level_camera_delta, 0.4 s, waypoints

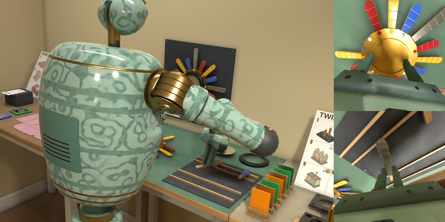R 185 614 1258, -23 97 -13, 50 0 -87, 17. L -51 639 1510, 0 100 2, -85 1 -52, 80. Base. Camera 667, 1 31 95, 100 -5 0

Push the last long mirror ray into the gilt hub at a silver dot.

R461500594500525501483 L499500499500500501508 B500500500
